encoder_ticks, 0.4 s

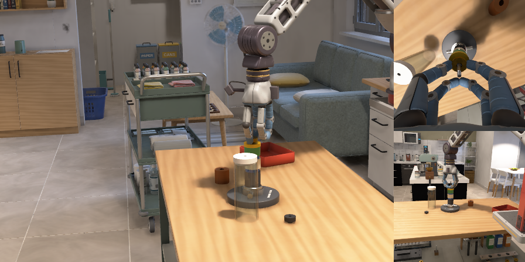R joints -29 47 82 0 51 148, 776 318 174, 0 0 -100, -49 -87 0, 22, tips 18 -19 146, 18 19 146, -18 5 142, -18 -6 141. Torso joints 536. Camera 1114 1885 572, -11 -97 -23, -99 12 -3
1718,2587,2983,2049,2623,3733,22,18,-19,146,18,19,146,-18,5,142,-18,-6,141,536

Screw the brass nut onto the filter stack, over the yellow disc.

1715,2598,2961,2045,2635,3970,7,19,-3,140,18,-4,136,-18,-3,137,-18,2,137,536
